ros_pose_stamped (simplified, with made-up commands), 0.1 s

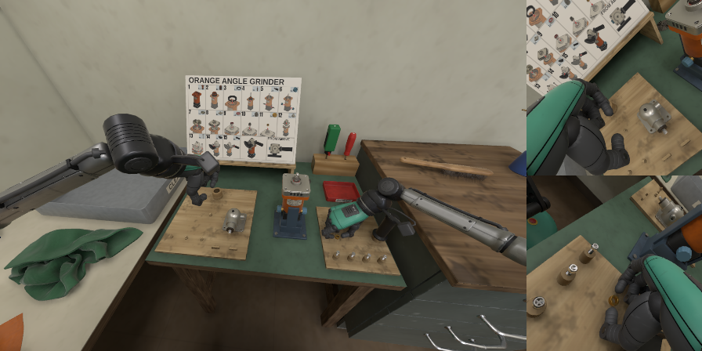R 468 -237 -4, 1 0 -100, -7 100 0, 12, tips 17 28 106, 17 66 107, 7 44 74, -10 40 66, -21 39 60. L 463 136 202, 0 0 -100, -96 27 0, 15, tips 17 -26 106, 17 -69 107, 6 -44 74, -10 -40 66, -21 -39 59. Base. Head 0 31. Camera 153 0 518, 77 0 -64, 0 -100 0
right_pose: {position: {x: 0.4675, y: -0.2365, z: -0.0043}, orientation: {x: -0.037, y: 0.999, z: -0.001, w: 0.002}}
right_gripper: {position: 0.0120}
right_thumb: {thumb_x: 0.0173, thumb_y: 0.0277, thumb_z: 0.1061}
right_index: {index_x: 0.0174, index_y: 0.0657, index_z: 0.1074}
right_middle: {middle_x: 0.0066, middle_y: 0.0437, middle_z: 0.0736}
right_ring: {ring_x: -0.0102, ring_y: 0.0403, ring_z: 0.0662}
right_little: {little_x: -0.0214, little_y: 0.0390, little_z: 0.0598}
left_pose: {position: {x: 0.4627, y: 0.1363, z: 0.2020}, orientation: {x: 0.605, y: -0.796, z: 0.001, w: 0.000}}
left_gripper: {position: 0.0154}
left_thumb: {thumb_x: 0.0172, thumb_y: -0.0258, thumb_z: 0.1065}
left_index: {index_x: 0.0173, index_y: -0.0686, index_z: 0.1073}
left_middle: {middle_x: 0.0064, middle_y: -0.0438, middle_z: 0.0741}
left_ring: {ring_x: -0.0099, ring_y: -0.0399, ring_z: 0.0661}
left_little: {little_x: -0.0212, little_y: -0.0391, little_z: 0.0594}
base: {forward: 0.0000, left: 0.0000, turn_left: 0.000}
head: {pan: 0.000, tilt: 0.549}

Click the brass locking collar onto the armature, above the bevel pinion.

right_pose: {position: {x: 0.4674, y: -0.2366, z: -0.0055}, orientation: {x: -0.037, y: 0.999, z: -0.001, w: 0.002}}
right_gripper: {position: 0.0050}
right_thumb: {thumb_x: 0.0173, thumb_y: 0.0327, thumb_z: 0.1061}
right_index: {index_x: 0.0174, index_y: 0.0608, index_z: 0.1076}
right_middle: {middle_x: 0.0066, middle_y: 0.0437, middle_z: 0.0730}
right_ring: {ring_x: -0.0102, ring_y: 0.0403, ring_z: 0.0663}
right_little: {little_x: -0.0211, little_y: 0.0390, little_z: 0.0599}
left_pose: {position: {x: 0.4627, y: 0.1363, z: 0.2019}, orientation: {x: 0.605, y: -0.796, z: 0.001, w: 0.000}}
left_gripper: {position: 0.0160}
left_thumb: {thumb_x: 0.0173, thumb_y: -0.0253, thumb_z: 0.1060}
left_middle: {middle_x: 0.0064, middle_y: -0.0438, middle_z: 0.0740}
left_ring: {ring_x: -0.0100, ring_y: -0.0404, ring_z: 0.0656}
left_little: {little_x: -0.0210, little_y: -0.0390, little_z: 0.0593}
base: {forward: 0.0001, left: 0.0001, turn_left: 0.000}
